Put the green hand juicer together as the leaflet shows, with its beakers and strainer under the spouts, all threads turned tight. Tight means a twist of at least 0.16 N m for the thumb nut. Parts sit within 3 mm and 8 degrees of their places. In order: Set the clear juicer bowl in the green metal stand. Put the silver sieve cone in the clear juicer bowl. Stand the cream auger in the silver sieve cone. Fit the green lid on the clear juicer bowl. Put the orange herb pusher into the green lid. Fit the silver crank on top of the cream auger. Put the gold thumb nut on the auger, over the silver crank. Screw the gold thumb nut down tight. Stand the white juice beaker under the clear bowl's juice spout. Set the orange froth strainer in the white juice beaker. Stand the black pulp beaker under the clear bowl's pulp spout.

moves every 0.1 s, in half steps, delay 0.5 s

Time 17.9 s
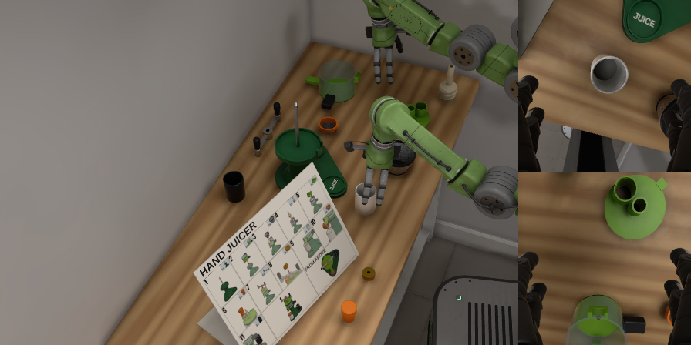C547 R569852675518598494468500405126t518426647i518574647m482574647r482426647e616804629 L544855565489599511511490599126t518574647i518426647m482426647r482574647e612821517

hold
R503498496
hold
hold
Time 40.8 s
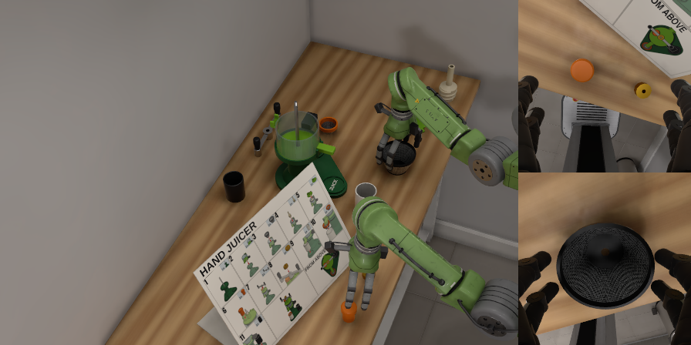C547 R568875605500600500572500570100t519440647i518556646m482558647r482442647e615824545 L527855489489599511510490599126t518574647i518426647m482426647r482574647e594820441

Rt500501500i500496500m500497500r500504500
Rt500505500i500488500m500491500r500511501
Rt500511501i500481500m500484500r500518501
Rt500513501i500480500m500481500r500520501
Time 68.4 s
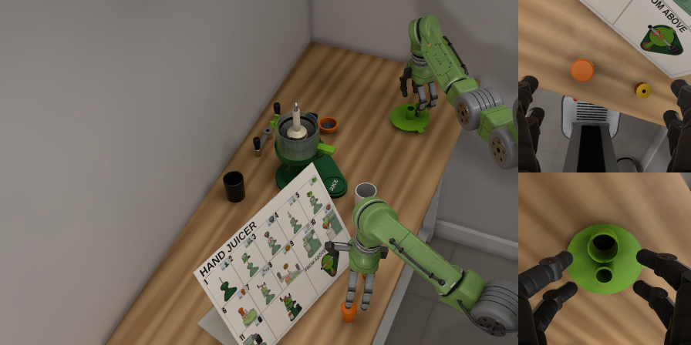C547 R588871656500600500538500408062t518461647i518540647m482539647r482462647e612815583 L527855489489599511510490599126t518574647i518426647m482426647r482574647e594821441

hold
R501510497t500505500i500495500m500495500r500505500
R501530497
R501544497498502501500t500505500i500495500m500495500r500505500
R504544498t500505500i500495500m500495500r500505500
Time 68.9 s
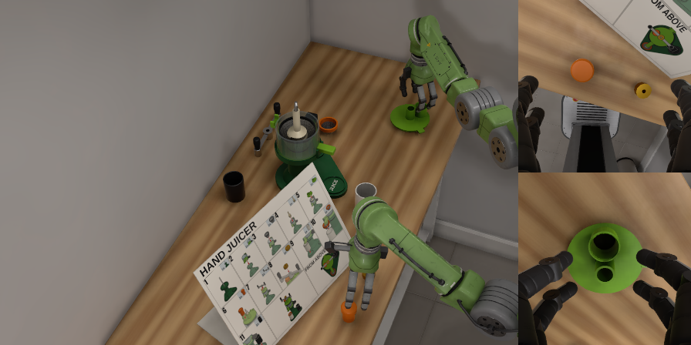C547 R588871657500600500538500408062t518461647i518540647m482539647r482462647e612815583 L527855489489599511510490599126t518574647i518426647m482426647r482574647e594821441

R503534496t500505500i500495500m500495500r500505500
R501520497t500505500i500495500m500495500r500505500
R501508497t500505500i500495500m500495500r500505500
Rt500505500i500495500m500495500r500505500
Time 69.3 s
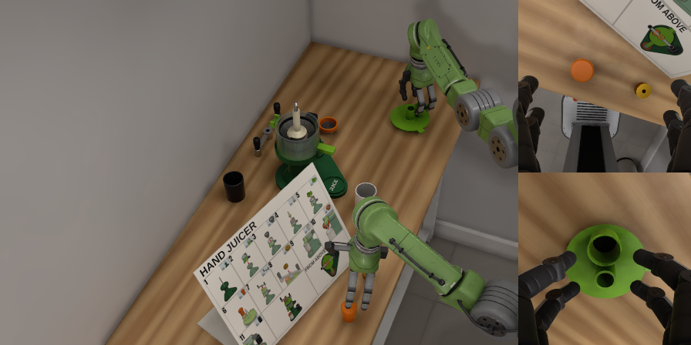C547 R588878657500600499537499407052t518466647i518535647m482534647r482466647e612817583 L527855489489599511510490599126t518574647i518426647m482426647r482574647e594821441

Rt500505500i500495500m500495500r500505500
Rt500505500i500495500m500495500r500505500
Rt500500499i500499500m500495500r500505500
Rm500495500r500505500
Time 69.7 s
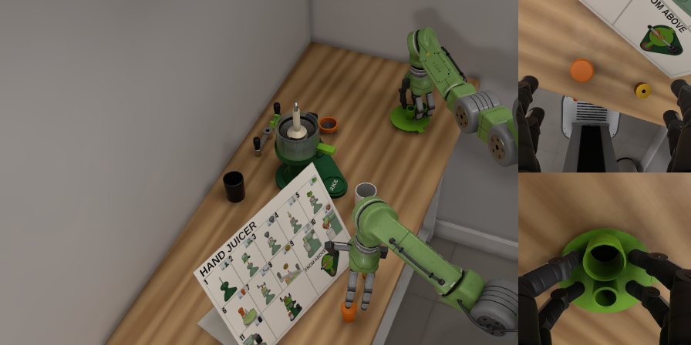C547 R588882657500600499537500407040t518473647i518529647m482528647r482472647e612819583 L527855489489599511510490599126t518574647i518426647m482426647r482574647e594821441

Rm500495500r500505500
Rm500495500r500505500
Rt500502500i500496499m500497499r500503499
Rt500506499i500489497m500491497r500509497
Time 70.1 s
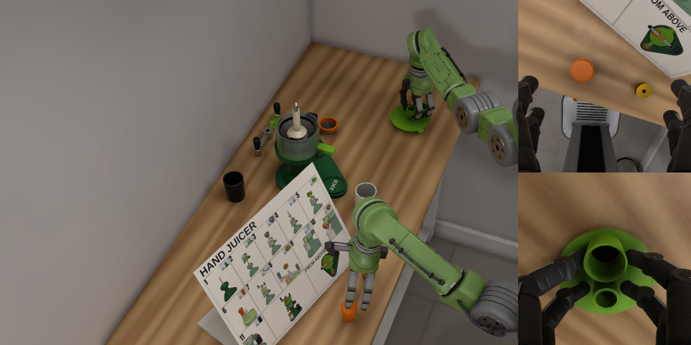C547 R588882657500600500537500407036t518475647i518527647m482523647r482477647e612819583 L527855489489599511510490599126t518574647i518426647m482426647r482574647e594821441

Rt500511497i500483495m500485494r500515494
Rt500512496i500483494m500483493r500517493
R501488497i500484495m500484494
R501468497t500511497
R501450497501508502500t500507498i500489497m500490496r500511496
R501440497502522504500
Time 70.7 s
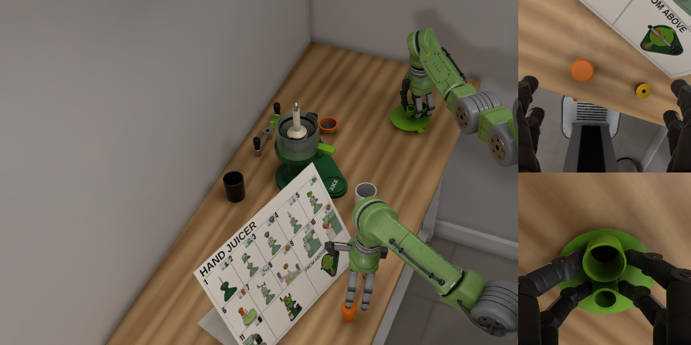C547 R588882657500600499537500407034t518475646i518525646m482520646r482481647e612819583 L527855489489599511510490599126t518574647i518426647m482426647r482574647e594821441

R496438493501532506500t500508498i500487497m500488496r500513496
R487434488499536507500t500510497i500486496m500486495r500514495
R474438479499536507500t500511497i500484495m500484495r500516494
R459436471499536507500
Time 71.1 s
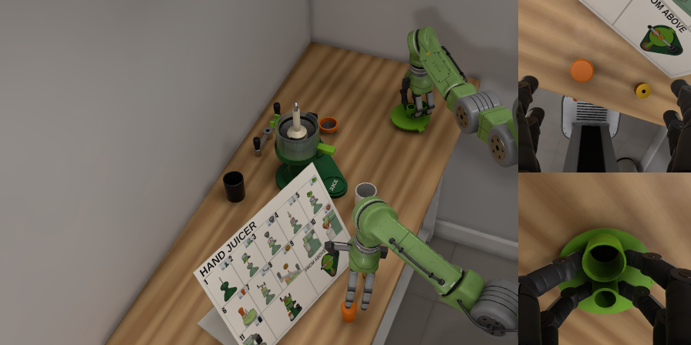C547 R588878657500600500537500407034t518475646i518525646m482519646r482481646e612817583 L527855489489599511510490599126t518574647i518426647m482426647r482574647e594821441

R450438462496536506500
R445438461496536506500
R442440460496536506500
R441440458496536506500
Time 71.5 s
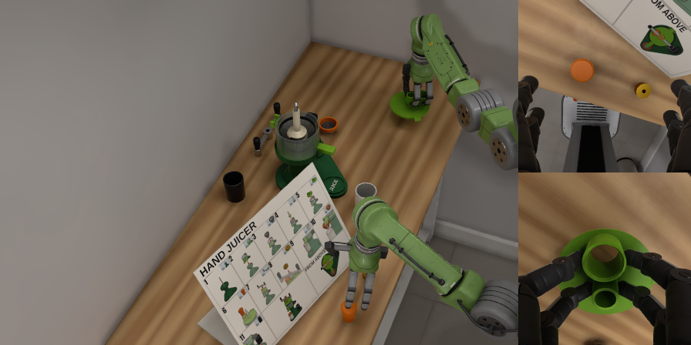C547 R586866655495600501514502401034t518475646i518525646m482520646r482481646e612815581 L527855489489599511510490599126t518574647i518426647m482426647r482574647e594821441

R438440457496536506500
R438442457496536506500
R438442457496536506500
R436442458496536504500
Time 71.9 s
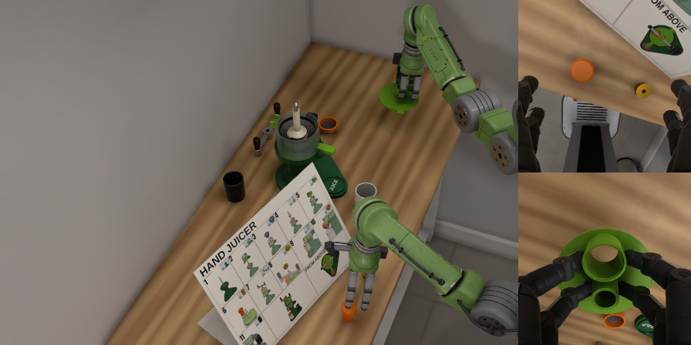C547 R574853648491600502488501401034t518475646i518525646m482519646r482481646e608813578 L527855489489599511510490599126t518574647i518426647m482426647r482574647e594821441

R436442456496534504500
R433442455496534504500
R432444454496536504500
R432442454496536504500
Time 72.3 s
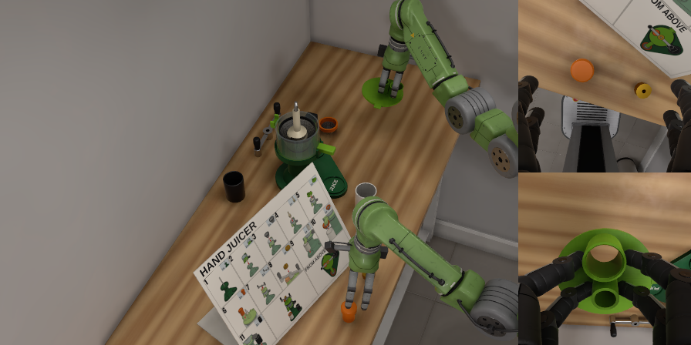C547 R561841639487599503462498408034t518475646i518525646m482519646r482481646e602809575 L527855489489599511510490599126t518574647i518426647m482426647r482574647e594821441

R431442452496536504500
R428440451496536504500
R428438449495534503500
R427438447495534503500
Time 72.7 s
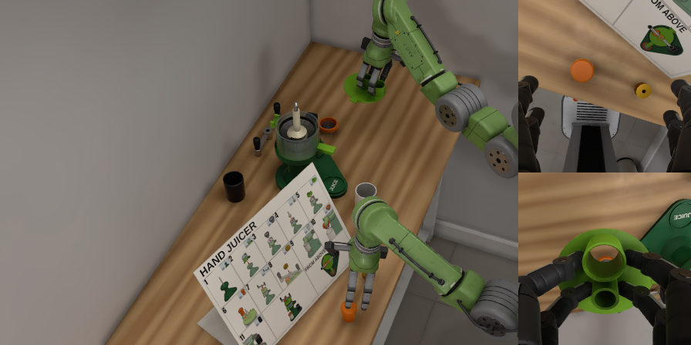C547 R546829631485599503439494421034t518475646i518525646m482519646r482481646e595802573 L527855489489599511510490599126t518574647i518426647m482426647r482574647e594821441

R426440445495534503500
R425446444495532503500
R424452442494530501500
R421464441496530500500
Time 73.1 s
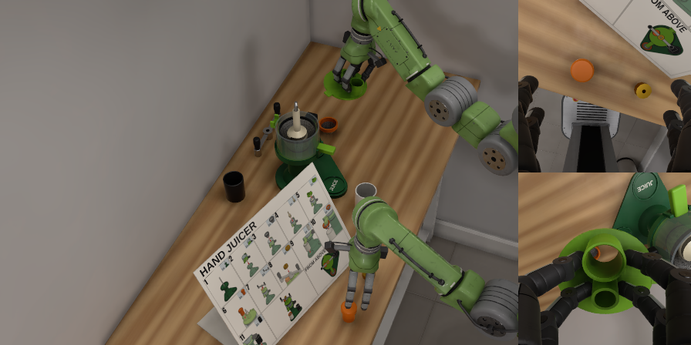C547 R531818621484599504420490440034t518475646i518525646m482519646r482481646e586792570 L527855489489599511510490599126t518574647i518426647m482426647r482574647e594821441

R420474439496530500500
R423484440495532498500
R441490454494534496500
R468496471496534496500
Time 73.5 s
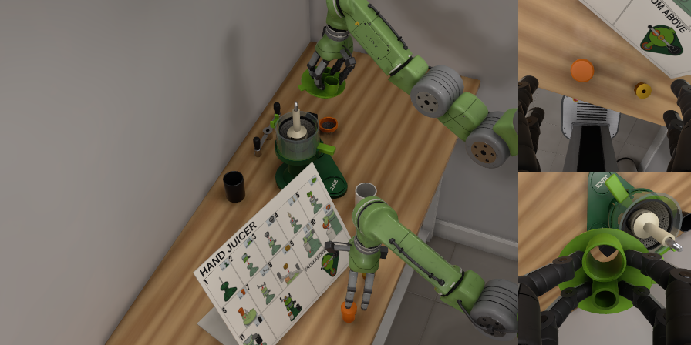C547 R512805608485599504408487464034t518475646i518525646m482519646r482481646e576781566 L527855489489599511510490599126t518574647i518426647m482426647r482574647e594821441

R489500487496534496500
R500502496496536496500
R504502498496536496500
R504502498496536493500
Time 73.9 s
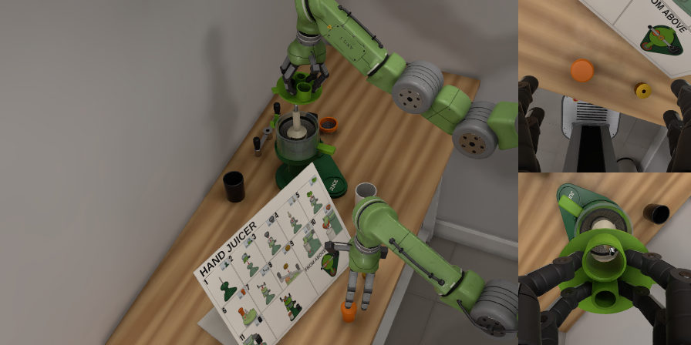C547 R497802598488599503402488484034t518475646i518525646m482519646r482481646e564775562 L527855489489599511510490599126t518574647i518426647m482426647r482574647e594821441

R504504498496536493500
R501504497496536493500
R503504496497530495500
R503500496500520496500
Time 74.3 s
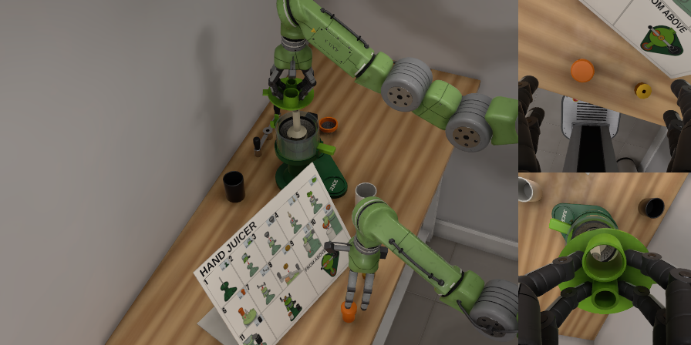C547 R494802596493600502401493510034t518475646i518525646m482519646r482481646e561772562 L527855489489599511510490599126t518574647i518426647m482426647r482574647e594821441

R504498496501510497500
R504496496e503480496 Le496502502
hold
hold
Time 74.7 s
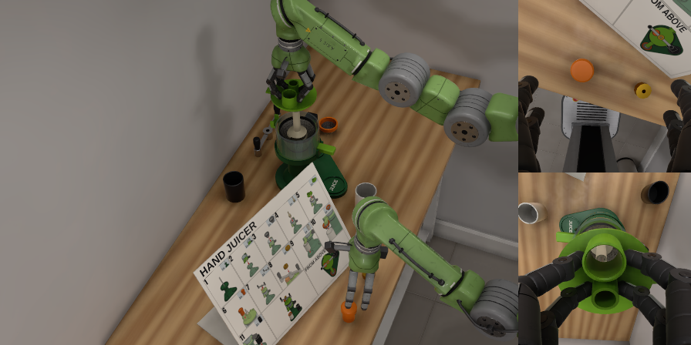C547 R494804596499600500407499536034t518475646i518525646m482519646r482481646e559769563 L527855489489599511510490599126t518574647i518426647m482426647r482574647e594821441

hold
R504508498
R506522499
R506544499e504534500
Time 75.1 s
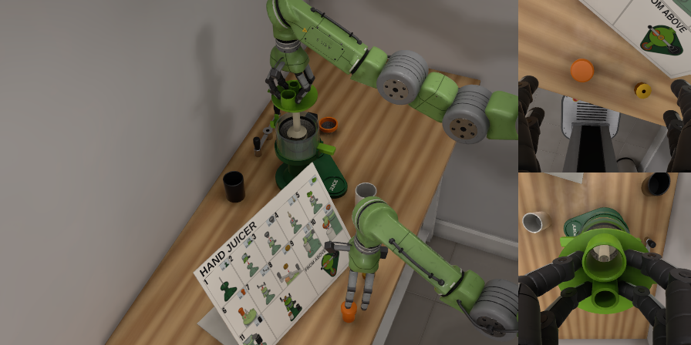C547 R494804596500600500409500542034t518475646i518525646m482519646r482481646e559766562 L527855489489599511510490599126t518574647i518426647m482426647r482574647e594821441

R505554497e504540498
R504538496
hold
hold
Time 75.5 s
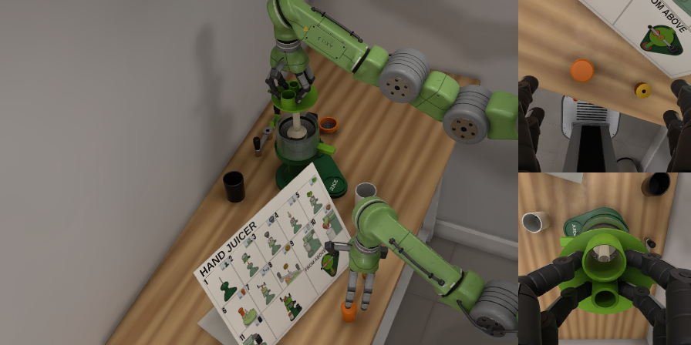C547 R494805596500600500409500542034t518475646i518525646m482519646r482481646e559769562 L527855489489599511510490599126t518574647i518426647m482426647r482574647e594821441

hold
hold
hold
hold
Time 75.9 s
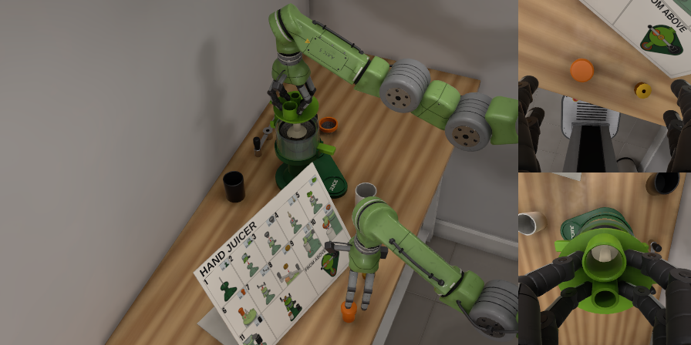C547 R495814596500600500409500542034t518475646i518525646m482519646r482481646e560775562 L527855489489599511510490599126t518574647i518426647m482426647r482574647e594822441

hold
hold
R504500496
R504502496
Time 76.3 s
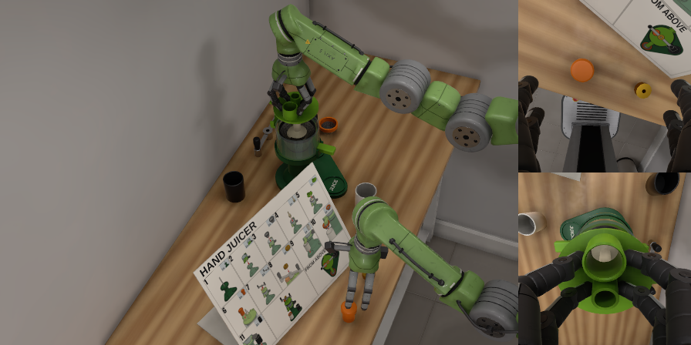C547 R495814596500600500409500542034t518475646i518525646m482519646r482481646e560775562 L527855489489599511510490599126t518574647i518426647m482426647r482574647e594822441

R504506496
R504508498
R504508498
R503506496
R503506496
R504508496
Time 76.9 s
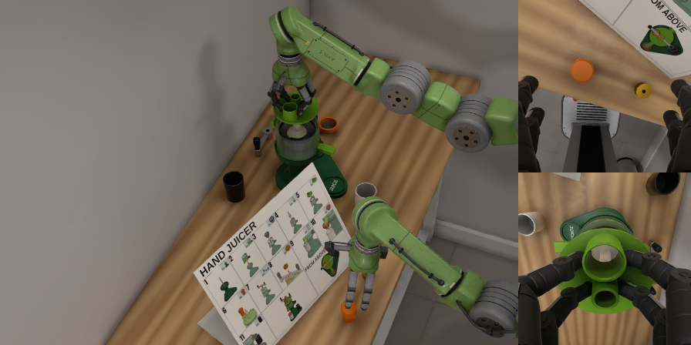C547 R495815596500600500409500542034t518475646i518525646m482519646r482481646e560776562 L527855489489599511510490599126t518574647i518426647m482426647r482574647e594822441

hold
R503500496
hold
hold
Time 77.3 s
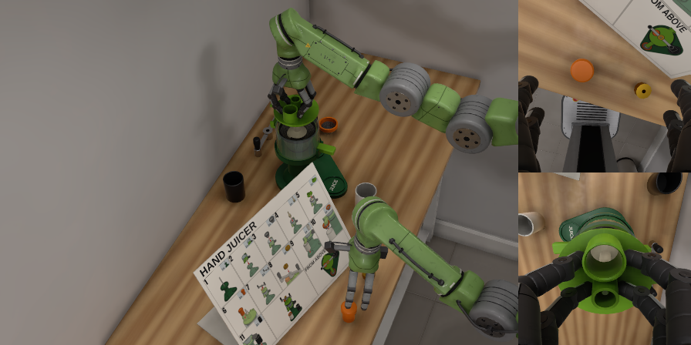C547 R495817596500600500409500542034t518475646i518525646m482519646r482481646e560778562 L527855489489599511510490599126t518574647i518426647m482426647r482574647e594822441

hold
R505522497 Le498492501
R505544497
R505542497500502500500
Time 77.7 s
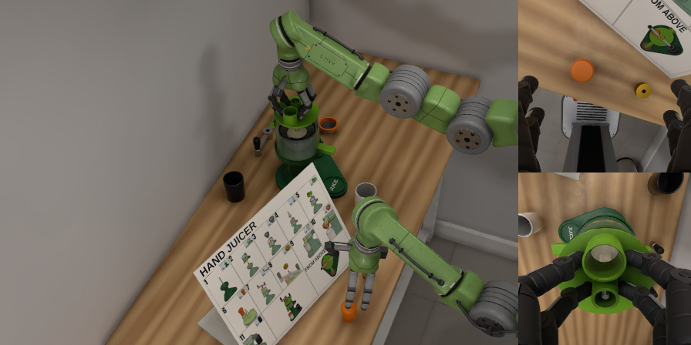C547 R495818596500600500409500542034t518475646i518525646m482519646r482481646e560779562 L527855489489599511510490599126t518574647i518426647m482426647r482574647e594822441

R503526496
R503512496
R503506496
hold
hold
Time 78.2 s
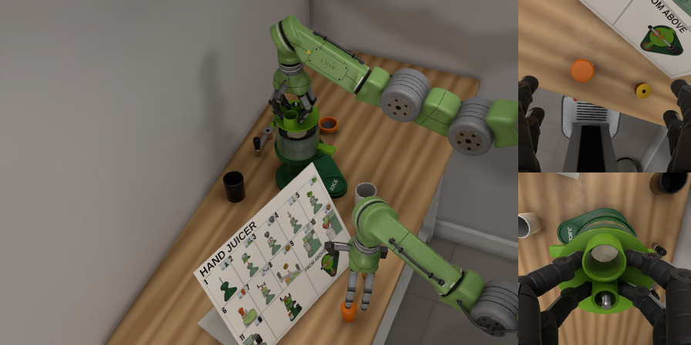C547 R495824596500600500409500542034t518475646i518525646m482519646r482481646e561784562 L527855489489599511510490599126t518574647i518426647m482426647r482574647e594821441

hold
R503500496
R503506496501500502500
R503510496t500512496i500485496
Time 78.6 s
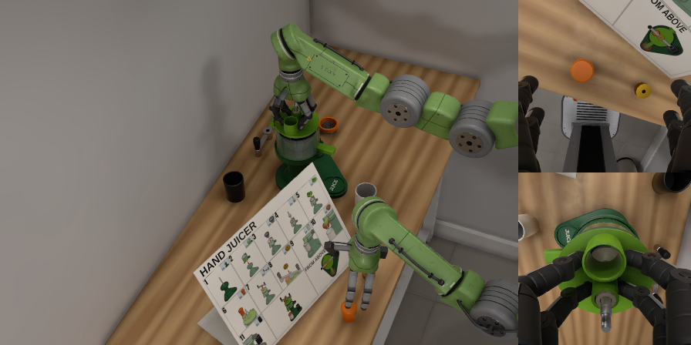C547 R495828596500600500410500543034t518475646i518525646m482519646r482481646e561786562 L527855489489599511510490599126t518574647i518426647m482426647r482574647e594821441

R504512498
R504508498
R504504498
hold
R503498496
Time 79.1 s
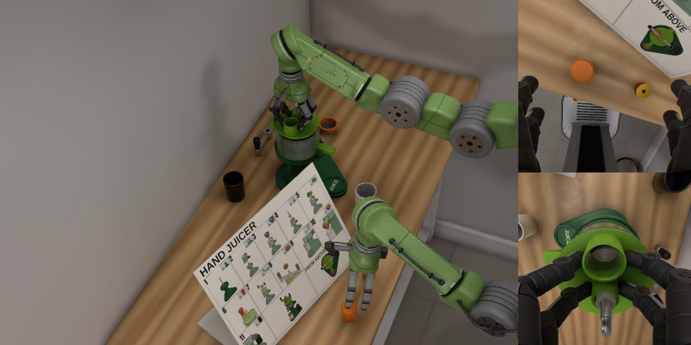C547 R495829596500600500410500543034t518475646i518525646m482519646r482481646e561788562 L527855489489599511510490599126t518574647i518426647m482426647r482574647e594821441

hold
hold
Rt500506498i500492498m500492497r500508497 L469490473509490496500
R503500496500498500500t500499500i500499500m500499500r500501500 L439480450515480490500
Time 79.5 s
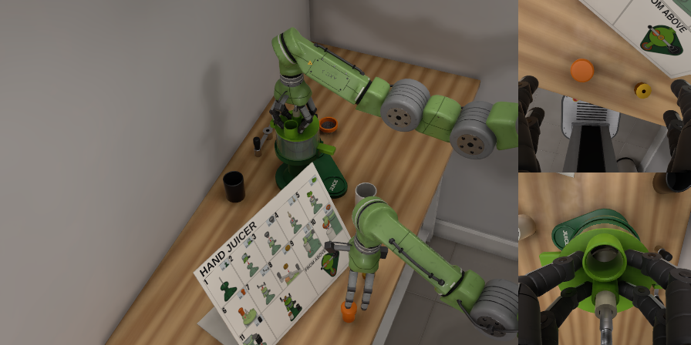C547 R495831596500600500410499543034t518476646i518525646m482519646r482481646e561789562 L527855489489599511510490599126t518574647i518426647m482426647r482574647e594821441

Ri500501500m500501500r500499500 L422476438519476488500
R503500496500500500500t500499500i500502500m500501500r500499500 L422476438519476488500
Rt500498500i500502500m500502500r500498500 L424476437518476487500
R504498498t500497500i500503500m500503500r500497500 L427476438516476487500
R504494498t500492500i500507500m500512500r500488500 L425476439515476486500
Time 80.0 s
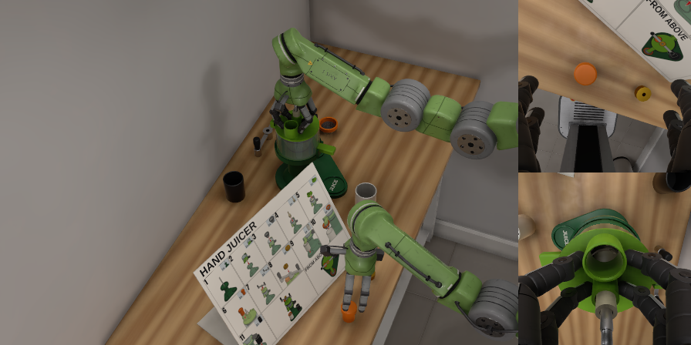C547 R495831596499600500410499543035t518475646i518526647m482520646r482480646e561789562 L521853484491598516503484599126t518574647i518426647m482426647r482574647e590820440

R504486498t500495500i500505500m500511500e498482501 L428476442515476486500e453484488
R503460496i500503500m500508500e498482501 L446480455513482489500e441480480
R503432496 L467488470508490494500
R504420498 L486494485
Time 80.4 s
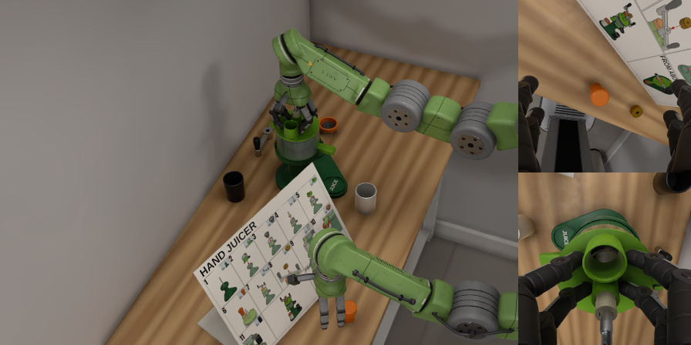C547 R495831596499600500410499543040t518472646i518528647m482522647r482478646e562789562 L504849472497596528484472595126t518574647i518426647m482426647r482574647e577815437

R504420494 L497496495500498500500
R499438467499496498500 L504498500
R491458437499490498500 L504498500
R487478411499490498500e495470453 Le496502502
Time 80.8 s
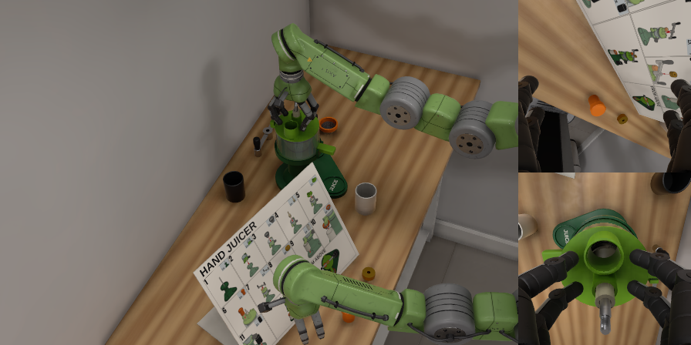C547 R494824596499600501410499543050t518467646i518533647m482533647r482467647e561785562 L492845463502593536469466589126t518574647i518426647m482426647r482574647e565811433

R483492394e495488446
R486496386500498500500e496504444
R490498386499498503500e498512443
R496496390499496503500
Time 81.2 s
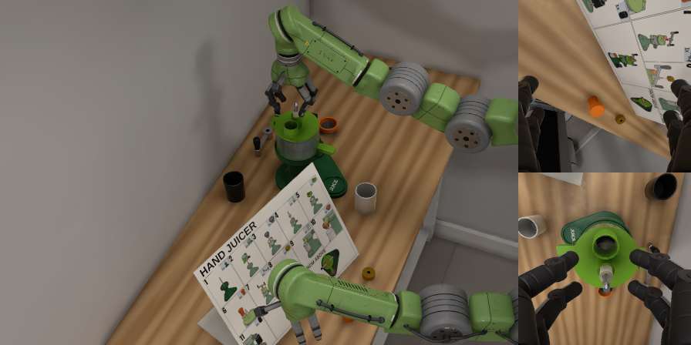C547 R493810588500600500408500539050t518467646i518533647m482533647r482467646e560774559 L492845462501593536468466589126t518574647i518426647m482426647r482574647e564811433

R502498392
R506500392501498502500
R510502390501498502500
R514508390
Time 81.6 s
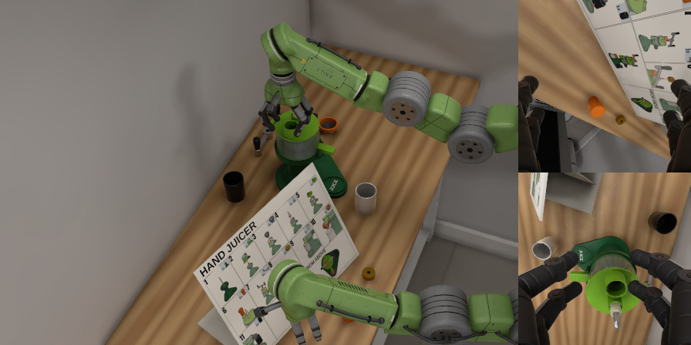C547 R489810567499600500407499537050t518467646i518533647m482533647r482467646e560773547 L492845462501593536468466588126t518574647i518426647m482426647r482574647e564811433

R520512392500498500500
R529522396500496500500
R534532402
R540546411498498501500
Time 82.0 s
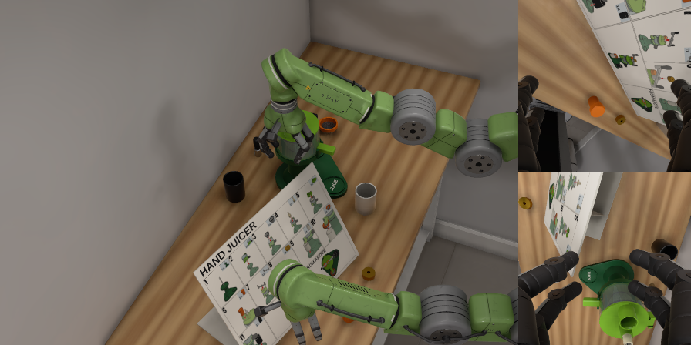C547 R490810544498600501406498535050t518467646i518533647m482533647r482467646e562777535 L492845462501593536468466589126t518574647i518426647m482426647r482574647e564811433

R544554418498498501500e538548465
R546564426498498501500e539550471 Le496498500
R545568428497498499500
R546572432
